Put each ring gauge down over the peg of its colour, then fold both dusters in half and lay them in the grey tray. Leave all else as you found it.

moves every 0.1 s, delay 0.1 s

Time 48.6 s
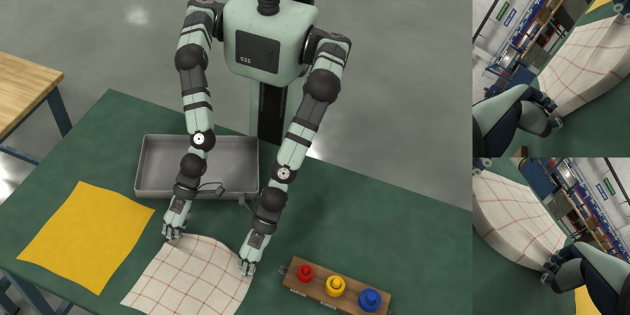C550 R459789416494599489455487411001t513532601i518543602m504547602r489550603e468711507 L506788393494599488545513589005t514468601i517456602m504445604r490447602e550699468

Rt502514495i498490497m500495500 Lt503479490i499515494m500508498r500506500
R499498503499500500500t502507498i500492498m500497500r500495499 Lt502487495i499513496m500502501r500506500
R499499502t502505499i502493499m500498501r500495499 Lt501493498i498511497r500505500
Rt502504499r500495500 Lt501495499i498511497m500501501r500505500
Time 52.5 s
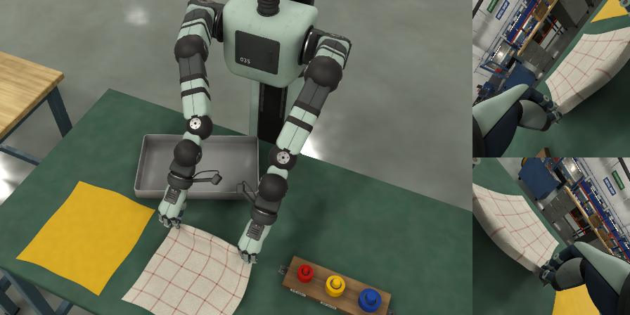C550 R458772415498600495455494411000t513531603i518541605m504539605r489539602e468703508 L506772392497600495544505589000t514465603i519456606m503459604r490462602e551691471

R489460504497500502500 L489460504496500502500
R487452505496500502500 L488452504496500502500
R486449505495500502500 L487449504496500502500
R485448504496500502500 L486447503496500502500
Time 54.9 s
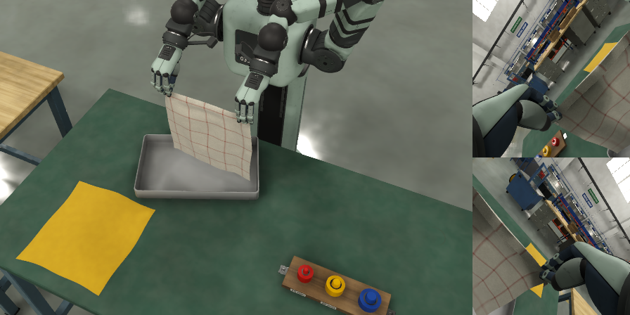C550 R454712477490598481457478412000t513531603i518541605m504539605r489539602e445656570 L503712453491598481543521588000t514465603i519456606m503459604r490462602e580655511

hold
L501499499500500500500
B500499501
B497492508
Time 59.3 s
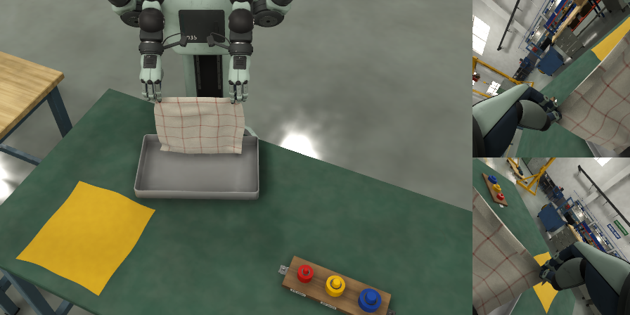C550 R444729485500598480498480402000t514532603i518541605m504538605r489539602e395663556 L498728484500598479502521598000t513465603i519456606m503459605r490462602e548663558

R499529464 L498530464501500501500e488518469
R499532465500499500500e512518473 L498532466e486518471
R499534467502499500500 L499534467502500500500
R499535470503500500500 L499535469503500500500
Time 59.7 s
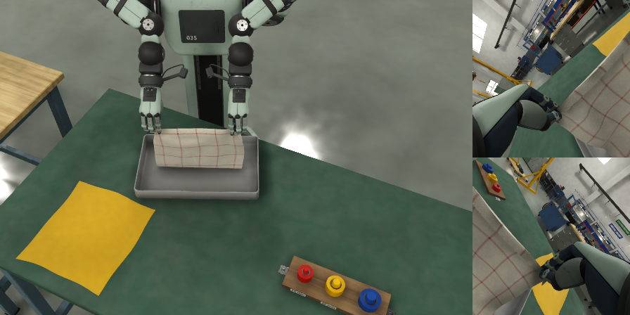C550 R444743469499598481498481402000t514532603i518541605m504538605r489539602e399670543 L498743468500598481502519598000t513465603i519456606m503459605r490462602e543670544

R499536476503500500500 L499536476503500500500
R500534486502500500500 L500534486502500500500
R500531503501500500500 L501531503502500500500
R500529522501500499500 L501529523
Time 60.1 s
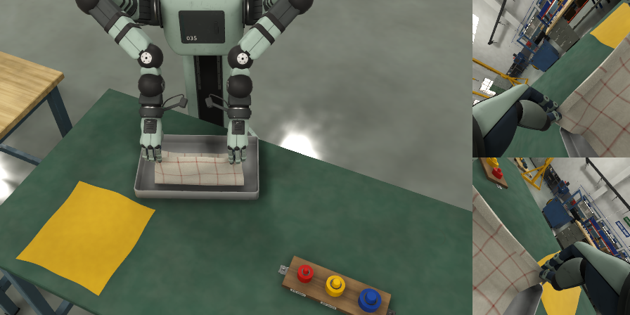C550 R444759458499599486498486401000t514532603i518541605m504538605r489539602e403680533 L498759457500599486502514599000t513465603i519456606m503459605r490462602e538680534

R500526535503500499500 L501525535502500500500
R500522538506500500500 L501521538506500500500
R501517532507500500500 L501517532507500500500
R501510521506500500500 L501511521506500500500
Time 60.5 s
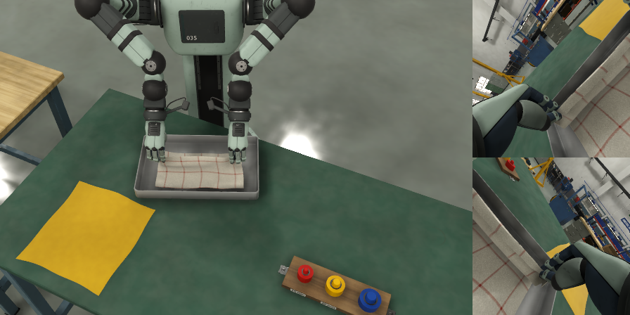C550 R444771471500600491498491400000t514532603i518541605m504538605r489539602e402682532 L498771470500600491502509600000t513465603i519456606m503459605r490462602e540681533

R500506512 L501505512
R500502506 L500501506
Le503504498
hold
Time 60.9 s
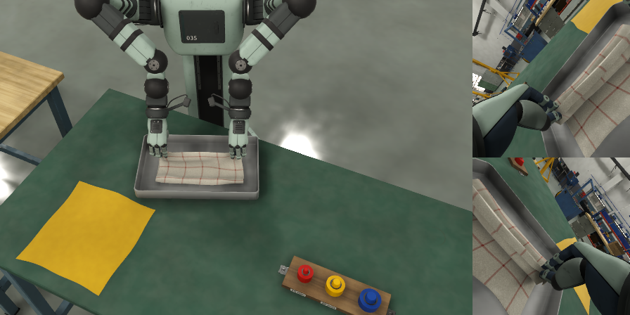C550 R444774477500600496498496400000t514532603i518541605m504538605r489539602e402681532 L498774476500600496502504600000t513465603i519456606m503459605r490462602e540681533

R500499501
hold
L500500501
hold
hold
L501500501
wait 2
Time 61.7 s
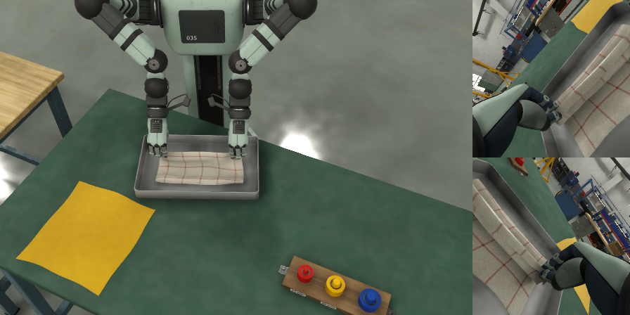C550 R444774477500600496498496400000t514532603i518541605m504538605r489539602e402681532 L498774476500600496502504600000t513465603i519456606m503459605r490462602e541682533

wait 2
R499502504e497505497 L500502504
R499505508 L500505508499500500500
R499510514498500500500 L500510513498500500500
R499515517497500500500 L500514517498500500500
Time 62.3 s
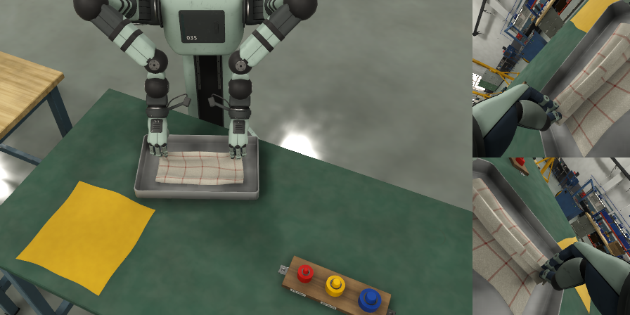C550 R444775478500600496498496400000t514532603i518541605m504538605r489539602e401682531 L498775477500600496502504600000t513465603i519456606m503459605r490462602e541682532

R499516513497499500500 L500515514497500500500
R499515508497499500500 L500515508497500500500
R499512505498500500500 L500513504497500500500
R500509503498500500500 L500509502
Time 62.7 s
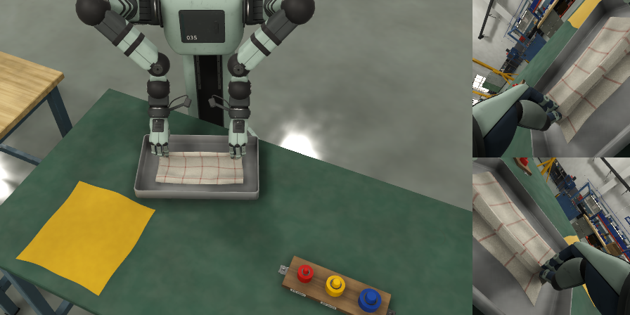C550 R444782484500600491499491400000t514532603i518541605m504538605r489539602e403685529 L498782483500600492502508600000t513465603i519456606m503459605r490462602e539685530

R500505502 L500505503
L501503502500500500500
hold
hold
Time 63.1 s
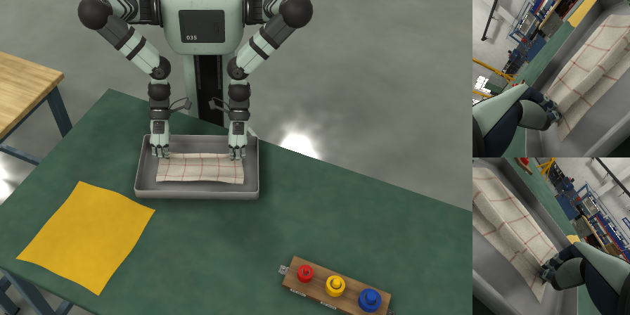C550 R444785484500599489498489401000t514532603i518541605m504538605r489539602e404687528 L498784483500599489502511599000t513465603i519456606m503458605r490462602e538686529

hold
hold
hold
hold
hold
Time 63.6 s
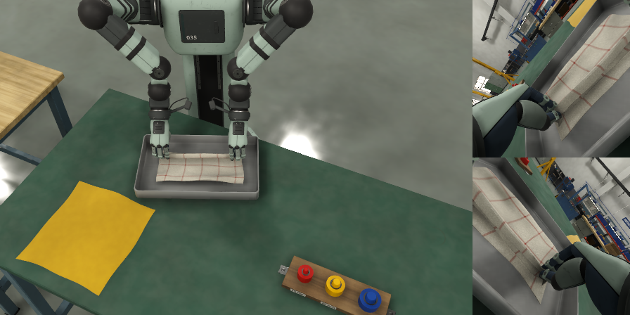C550 R444785484500599490498490401000t514532603i518541605m504538605r489539602e404687528 L498784483499599489502511599000t513464603i520456606m503458605r490462602e538686529

hold
hold
hold
R499501500501500500500 L500502500501500500500
R499502499502500500500 L500503499503500500500
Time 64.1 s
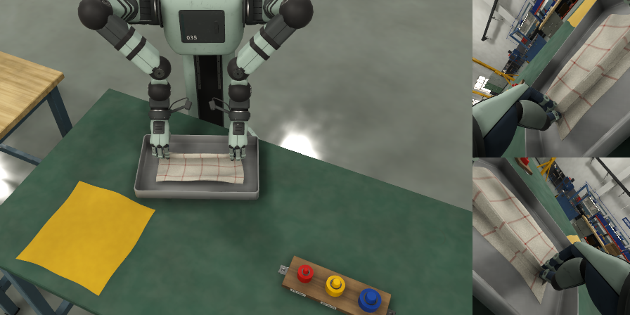C550 R444785484500599490498490401000t514532603i518541605m504538605r489539602e404687528 L498784483500599489502511599000t513464603i519456606m503458605r490462602e538686529

R500504497504500500500 L500504497505500500500
R500505496506500500500 L500506497505500500500
R499504496505500500500 L500506498505500500500
R499504498503500500500 L500504498
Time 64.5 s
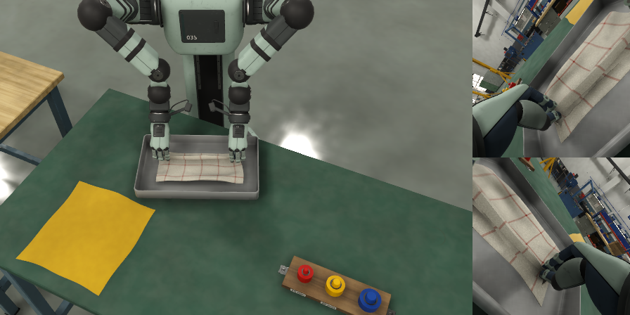C550 R444786483500600495498495400000t514532603i518541605m504537604r489539602e403688527 L498786482499600495502505600000t513463603i520455606m503458605r490462602e539687528

R499504499 L500504499502500500500
hold
hold
Rt504536478i495474484m501490493 Lt505468479
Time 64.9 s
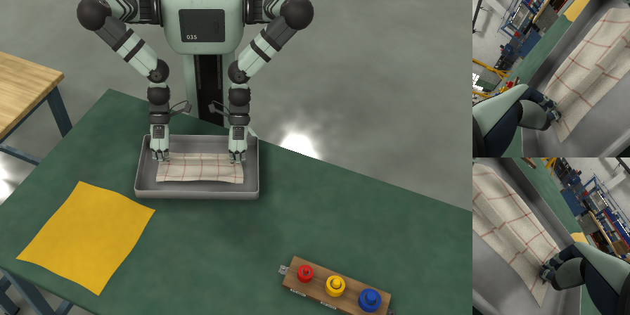C550 R444786482500600498498498400000t514532603i518541605m504537604r489539602e403688527 L498786481500600498502502600000t513463603i520455606m503458605r490462602e539688528

Rt502525488i498487493m500501498r499508502 Lt503480490i496517492m501501498r499491502
R499503499t499496500i500512501m499522502r498520502 Lt500509501i499491500m500484501r498478502
Rt499474502i500532501m500535501r500530500 Lt499530502i500473500m500474501r499468500
Rt499468502i499531499m500532501r500525499 L500503500t499535501i498473499m501470500r501473498
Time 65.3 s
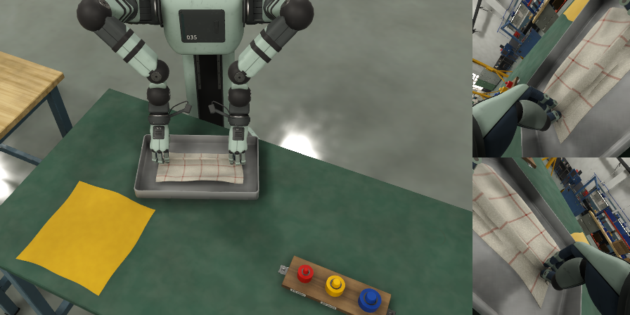C550 R444786482500600498498498400002t513533603i518547606m503548605r488552604e403688527 L498786481500600498502502600002t513466603i520453606m503450605r488447604e539688528

Rt499468499i499530498m501524499r502514498 Lt499531500i497470498m501474499r502485498
Rt500484498i499520495m501516497r501509498 Li496477496m502481498r501493499
Rt500490498i500506499m501511498r501505499 Lt500511499i496484496m501487499
Rt500493499i500497501m500505499 Li500499500
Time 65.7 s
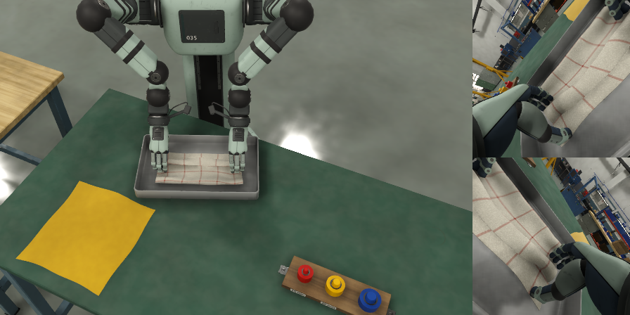C550 R444787481500600498498498400064t512503604i517581603m504579604r489573602e403688527 L498787480500600498502502600062t513495604i516420604m504421604r489426603e539688528

Rt500498500i500492502m500499501 Lt500503500i502508502m500498500r500500499
Rt500512501i500488501m499493502r500496500 Lt500489500i502515502m499507501r500503500
Rt501525499i500484500m500490501 Lt501476498i500518501m499512501
Rt502534495i500481498m500488500 Lt502467494i500520499m499515500r500503500
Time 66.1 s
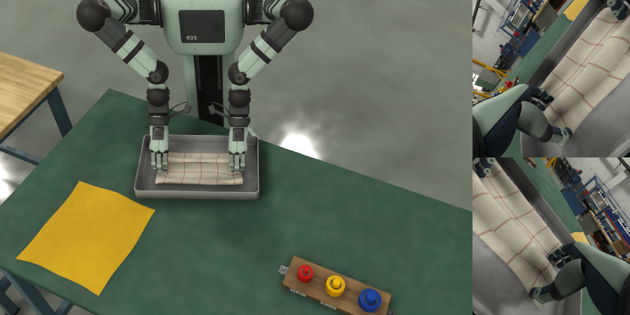C550 R444786482500600498498498400057t512505604i517571605m504578605r489573602e403688527 L498787481500600498502502600056t513493604i518428605m504420604r489427602e539688528

Rt502525495i500487498m500490499r500496500 L500502499t501476496i500513499m500512500r500505500
Rt501510498i500492499m500490500r500493500 Lt500491498i500508499m500511500r500508500
R500500501t500498501m500491500r500490500 L500501502t498522504i500489501m500503501r500502500
R500500502t499494503i500499501r500489500 Lt498527504i500482501m500498501r500496500
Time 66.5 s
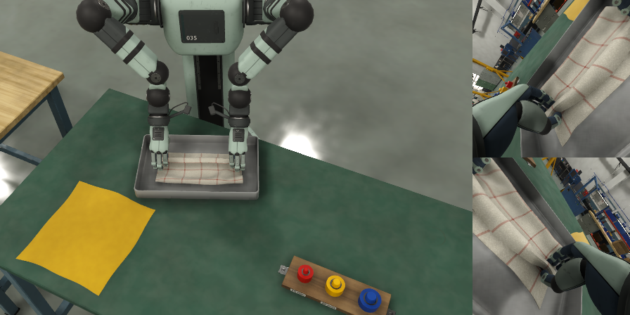C550 R444787482500600498498498400017t514532601i517555604m504567604r489566602e403688527 L498787480500600498502502600017t514467601i517443604m503432604r489434602e539688528

Rt499494502r500491500 Lt499525502i500482500m500493501r500491500
Rr500493500 L500502502t500518500i500488500m500493501
Rt499497501m500498501 L500502501t500515500i500497500m500493501
R501500500t499497501 Lt500512499i500501500m500493500
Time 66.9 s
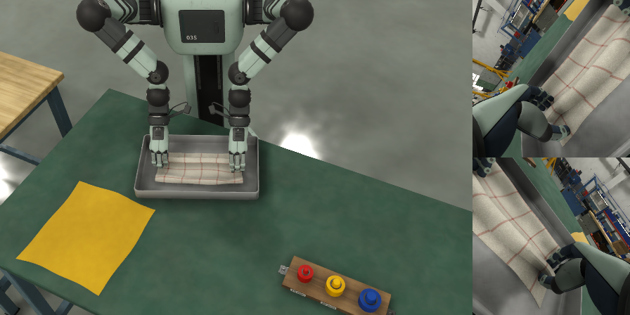C550 R444787482500600498498498400020t513526603i517554604m504562604r489555602e403688527 L498787480500600498502502600054t513492604i517423605m503428605r489426602e539688528

Rt500497501i500501501 Lt500509499
Rm500498500r500499500 Lt500505499m500493500
Lt500499500m500494501
R500501500t500499500r500498500 L500501500t500495501
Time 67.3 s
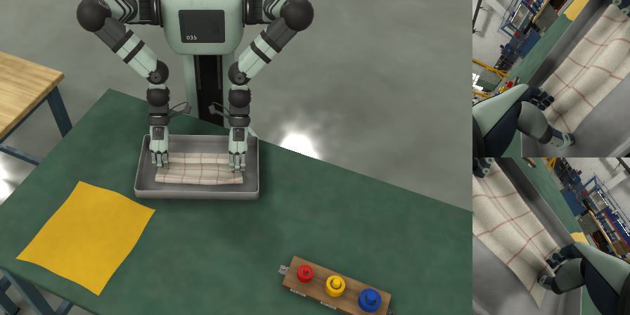C550 R444786482500600498498498400021t513524604i517555605m504561605r489554602e403688527 L498787481500600498502502600065t512503604i517425605m503425605r489425602e539688528

Lt500494501
Ri501500500
hold
R500500500t500499500 L499501499m500497501
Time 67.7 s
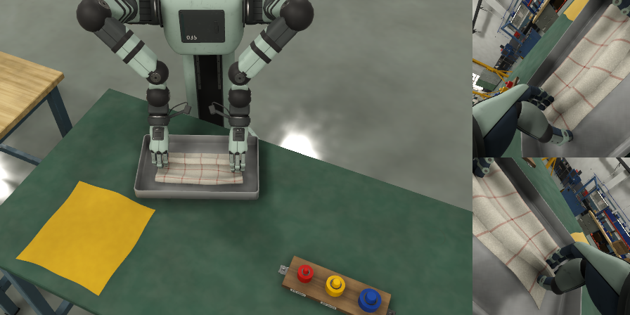C550 R444786481500600498498498400021t513523604i518554605m504561605r489552602e403688527 L498787481500600498502502600060t512497604i517425605m504424605r489425602e539688528

R500494501 L499496499
R500486501 L500488500m499497501
R500472500 L500474501m500499500
R500460499t500495500i500507500m500501500r500509500 L499462501m500503499
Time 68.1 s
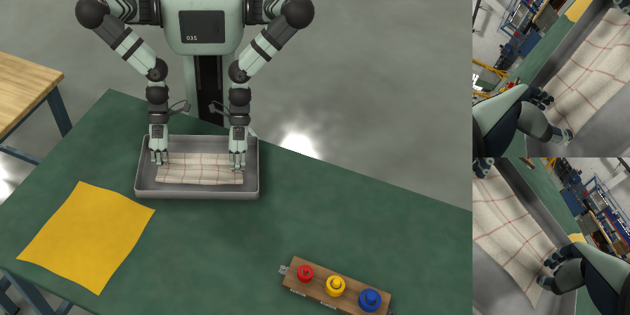C550 R444782481500600498498498400022t513523604i518554605m504560605r489552602e402686529 L498783480500600498502502600061t513496605i517425605m503422606r489425602e539687529

R496459493499502501500t500492500i500510500m500504500r500513500 L498460494500501500500
R491466482498503501500t500489500i500512500m500508500 L496465484499502500500
R485479467497506500500t500489500i500511500m500510500r500512500e494502501 L493476470498504500500m500501500
R480491458496508500500t500488500i500511500m500511500r500512500 L490488459497506500500
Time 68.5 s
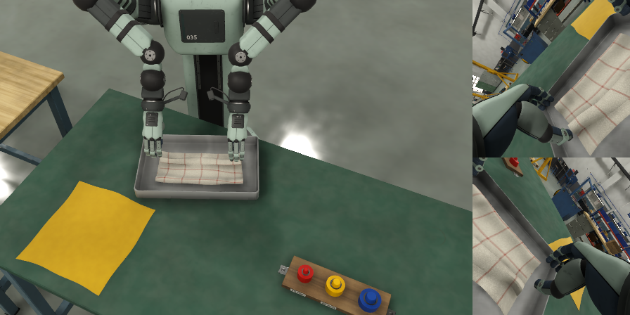C550 R441766475499600496495496400039t513514604i518565605m504566605r489564602e400678535 L497767475500600497504503600059t513496605i517425605m503425605r489425602e541678535

R480498457496508500500 L490496453497506500500
R482499462496507501500 L490498453496506501500
R487499474497505501500 L491499457496506501500
R493498486498503500500 L492499464497505501500
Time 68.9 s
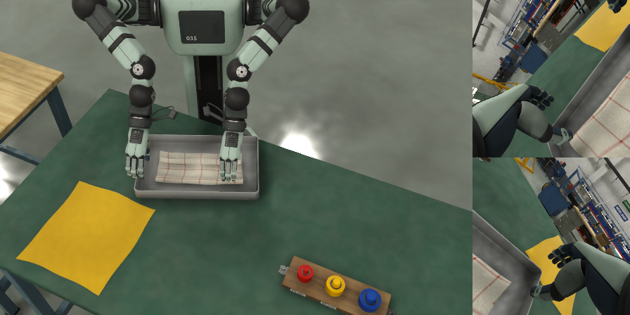C550 R432766457498600491483491402058t513504604i518574605m504575605r489575602e401683532 L492766454499600493513507599059t513496605i517425605m503425605r489425602e536684530

R496498494 L494499474497504500500
L497499485498503500500e495513492
L499499494
hold
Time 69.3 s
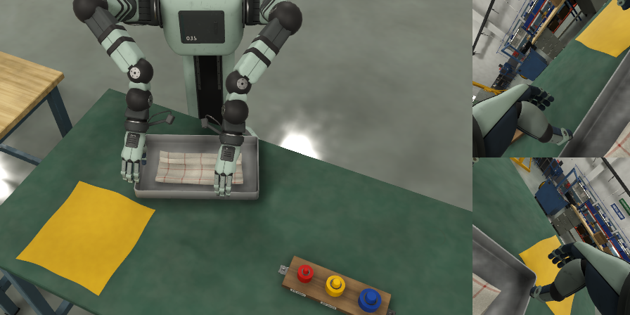C550 R431765454498600490481490402058t513504604i518574605m504575605r489575602e401684531 L490765443498600490519510598059t513496605i517425605m503425605r489425602e531690526

L500499501
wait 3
R501500501
R502500501
hold
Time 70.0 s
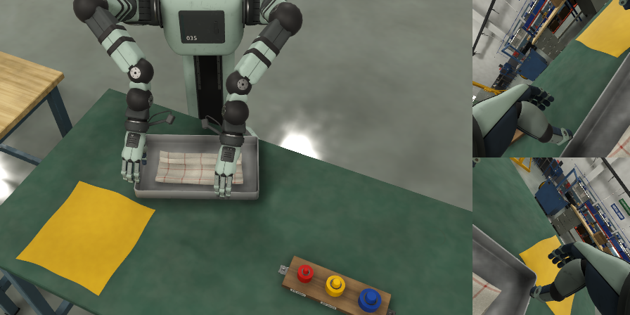C550 R431765454498599490481490402058t513504604i518574605m504575605r489575602e401684530 L490766443498599490519510598059t513496605i517425605m503425605r489425602e531690526

hold
hold
R502500505501499500500t500498500i499502500m500502500r500503500 L501500505501499500500t500503500i500497500m500497500r500496500
R504501509504499500500t500494500i499506500m500506500r500506500 L502501511504498500500t500507500i500493500m500493500r500493500
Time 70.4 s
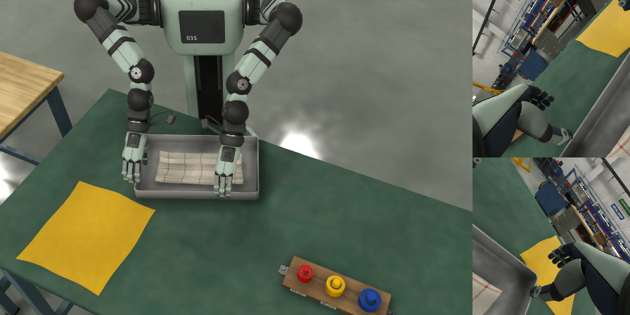C550 R432766454498600490482490402058t513504604i518574605m504575605r489575602e402684530 L490766443498600490519510598059t513496605i517425605m503425605r489425602e531690526

R508503516508498499500t500491500i500509500m500509500r500509500 L503503520508497499500t500510500i500493501m500490500r500490500
R512505522512496499500t500490499i500508500m500510500r500509500 L505505529512497499500t500511499i500490499m500489500r500489500
R514506527514495499500t500491499i500509499m500509500r500507500 L506507535514496498500i500493499m500492500
R516507530515496498500m500506500r500506500 L507507537515495498500i500495499
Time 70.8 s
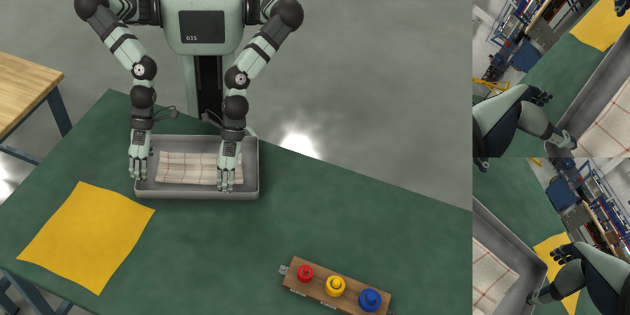C550 R436768462499600504486504401078t513494604i518585605m503585605r489585602e402683531 L492768453499600504514496599081t512508604i517414605m503413605r489412603e532688527

R516508530516496498500 L507508538516495498500
R516509529516495498500 L506507538517495498500
R515509528516495498500 L506508536516495498500
R513509527515496499500 L506508534515496498500
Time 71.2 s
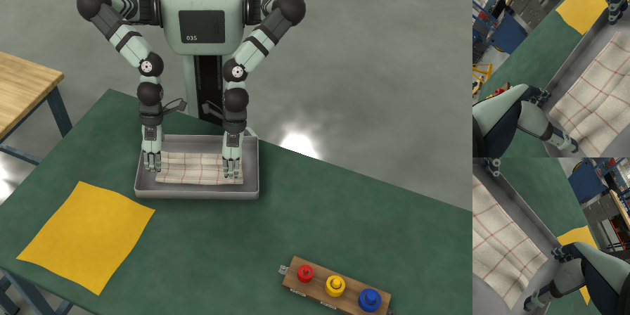C550 R443771476501596528494528404080t513489603i517589604m503589605r489590602e404683531 L495771470501596528506472596081t512510603i517411604m503411605r489410602e533685529

R510509521511497499500 L504509526511497499500
R507511514507498499500e501510493 L502511518507498499500
R503514509 L501514511
R501516506 L500517506501500500500
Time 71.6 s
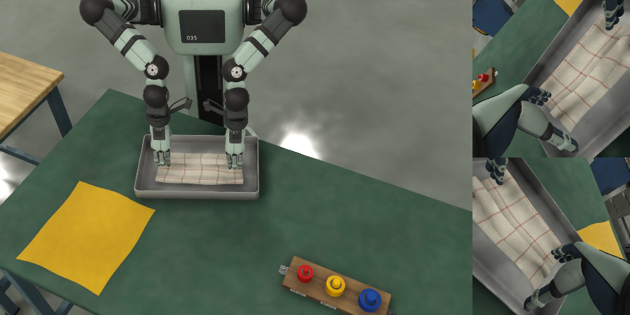C550 R447776484501591542498542409080t513489603i517589604m503589605r489590602e405685529 L496776481501591542502458591081t512510603i517411604m503411605r489410602e534685529

R500515504 L500515504e503512493
R500512503 L501511504
R500506503 L501506503
hold
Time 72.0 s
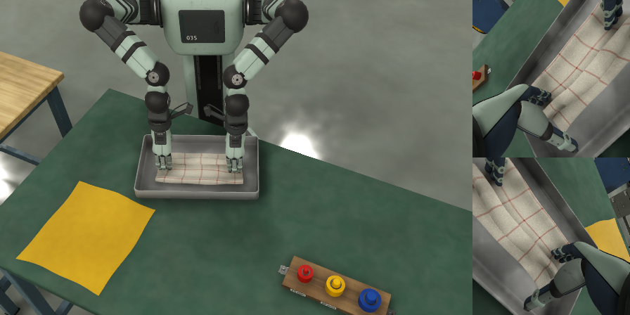C550 R447781485501591541498542409080t513489603i517589604m503589605r489590602e405688527 L496781482501591542502458591081t512510603i517411604m503411605r489410602e535688527

R500502502
L500502501
hold
R500499502 L501500502
R500497503 L501499503m500499501
R500497506 L501499506
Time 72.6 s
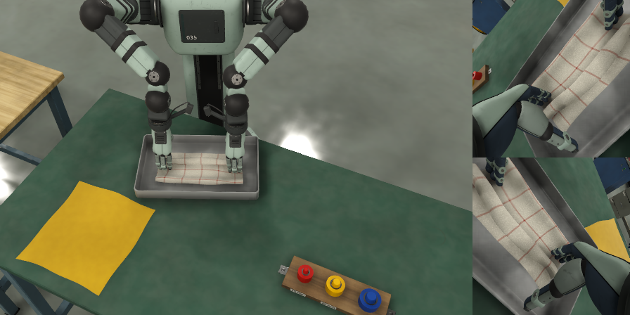C550 R447781485501591541498541409080t513489603i517589604m503590605r489590602e405688527 L496781482501591542502458591081t512510603i517411604m503411605r489410602e535688527

R500498510 L501499510
R500499512 L501500513
R500499513 L501500514m500501500
R500499513 L501500514m500502500
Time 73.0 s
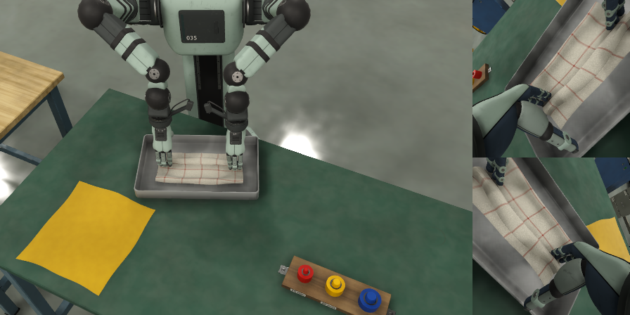C550 R447781489501591542498542409080t513489603i517589604m503590605r489590602e404687528 L496781485501591542502458591081t512510603i517411604m503409605r489410602e537687528

R500499513 L500500514
R500499513 L500500514
R501499513 L501500514
R501500513 L501500514m500502500
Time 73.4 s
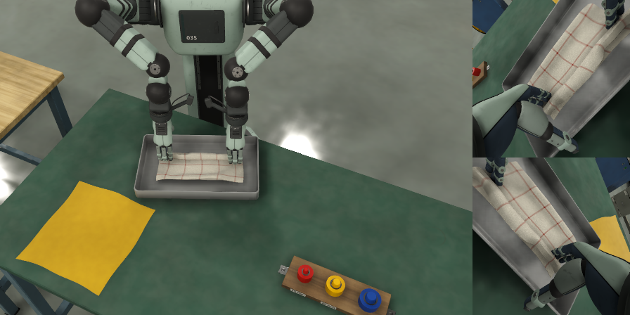C550 R447781494501591542498542409080t513489603i517589604m503590605r489590602e402685529 L496781491501591542502458591081t512510603i517411604m503410605r489410602e539686529

R500500512 L501500513
R500499511 L500500511
R500499510 L500500510
R500500506 L500500507m500501501
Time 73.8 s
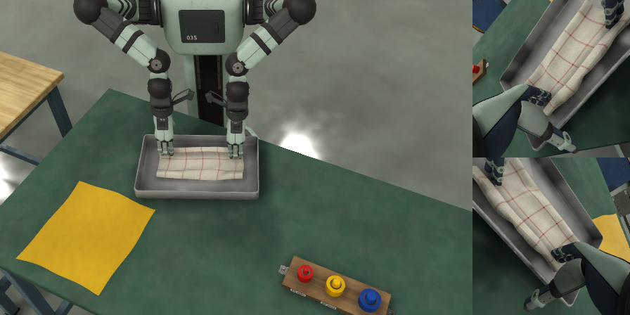C550 R447781499501591542498542409080t513489603i517589604m503590605r489590602e401684530 L497781496501591542502458591081t512510603i517411604m503411605r489410602e540684531

R500500503
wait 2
L500500502
hold
Lm500501500
R500500501 L500501501m500500499
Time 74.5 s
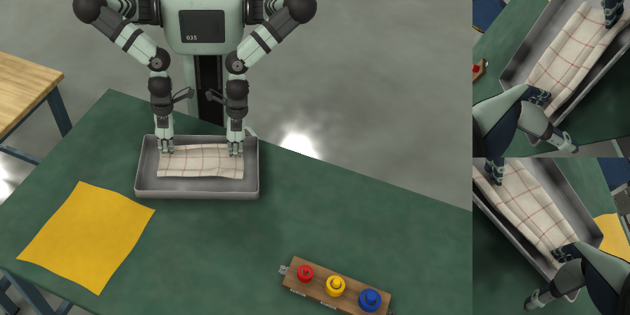C550 R447781501501591542498542409080t513489603i517589604m503590605r489590602e401684531 L496781498501591542502458591081t512510603i517411604m503411606r489410602e541684531

R500502500 L500501500m500500499
R500502496 L500501497m500499500
R500500493 L500501493m500499501
R500500492m500502500 L500500491
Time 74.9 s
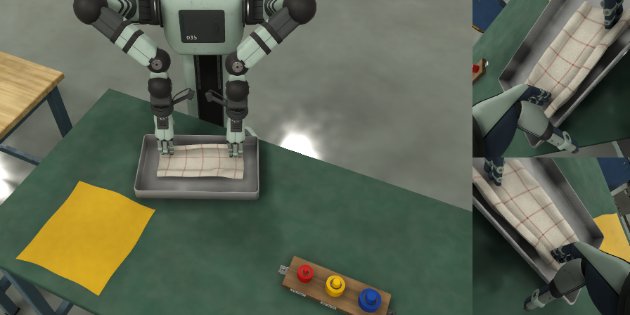C550 R447781499501591542498542409080t513489603i517589604m503588605r489590602e401684530 L496782497501591542502458591081t512510603i517411604m503413605r489410602e540684531

R500500490 L500500490m500496500
R500500490m500503500 L500500490m500495500
R500500490 L500500490m500494499
R500500490m500504499 L500501490m500494499
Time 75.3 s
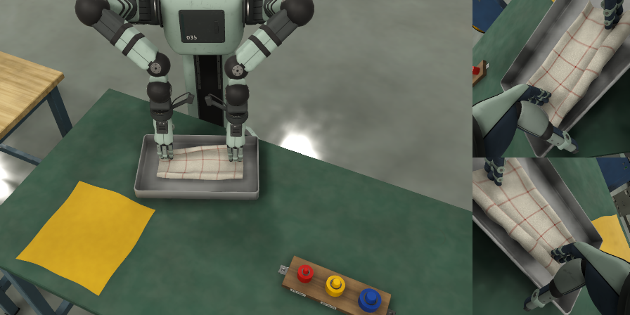C550 R447781495501591542498542409080t513489603i517589604m503588606r489590602e402685529 L496781492501591542502458591081t512510603i517411604m503414606r489410602e539685530

R499500491 L499501490m500493499
R499500492m500504499 L499500491
R500500493 L500500493m500492498
R500500496 L500501496m500492498
